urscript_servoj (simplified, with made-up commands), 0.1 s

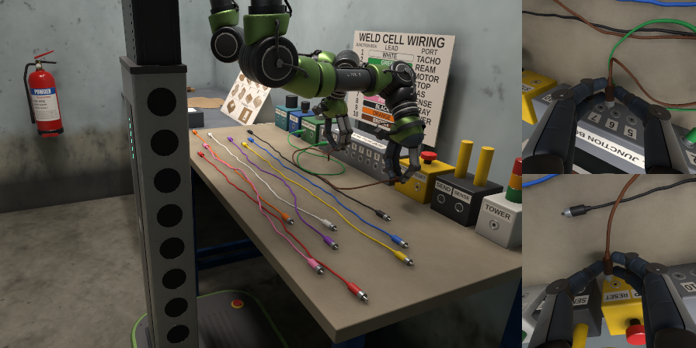R joints 1 -5 92 -40 -90 -86, 423 -297 81, 0 0 -100, 7 100 0, 8, tips 0 -14 144, 12 11 146, -12 11 146. L joints -38 7 82 -16 -104 -46, 415 -40 86, 4 -30 -95, -13 94 -30, 7, tips 0 14 144, 12 -10 146, -12 -10 146. Torso joints 813. Base. Camera -262 -988 436, 38 85 -37, 92 -40 2
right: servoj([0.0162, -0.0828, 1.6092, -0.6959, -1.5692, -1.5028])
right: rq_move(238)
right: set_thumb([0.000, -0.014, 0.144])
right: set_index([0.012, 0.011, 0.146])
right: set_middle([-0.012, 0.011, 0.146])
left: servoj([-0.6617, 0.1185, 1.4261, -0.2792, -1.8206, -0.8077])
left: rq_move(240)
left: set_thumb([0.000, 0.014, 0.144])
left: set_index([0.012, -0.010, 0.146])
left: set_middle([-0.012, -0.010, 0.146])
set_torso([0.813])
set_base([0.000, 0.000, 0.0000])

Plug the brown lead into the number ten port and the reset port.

right: servoj([0.0028, -0.0498, 1.5165, -0.7008, -1.4546, -1.5484])
right: rq_move(254)
right: set_thumb([0.000, 0.004, 0.135])
right: set_index([0.012, -0.004, 0.139])
right: set_middle([-0.012, -0.003, 0.139])
left: servoj([-0.7198, 0.1952, 1.3346, -0.2707, -1.7636, -0.8790])
left: rq_move(255)
left: set_thumb([0.000, -0.014, 0.129])
left: set_index([0.012, 0.014, 0.133])
left: set_middle([-0.012, 0.012, 0.134])
